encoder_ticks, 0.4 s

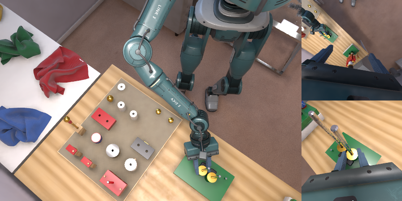R joints 65 26 -101 78 23 -38 -107, 606 -87 848, 67 22 -71, 30 -95 0, 32. L joints 138 24 -126 65 -47 99 -150, 513 205 1315, 0 0 -100, 0 100 0, 110. Torso joints 479. Base. Camera 685 -266 1767, -34 -4 -94, -10 99 0
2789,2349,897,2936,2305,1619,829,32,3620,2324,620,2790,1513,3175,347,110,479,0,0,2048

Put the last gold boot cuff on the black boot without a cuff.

2787,2348,897,2933,2304,1621,830,42,3620,2324,620,2789,1513,3175,347,110,479,0,0,2048
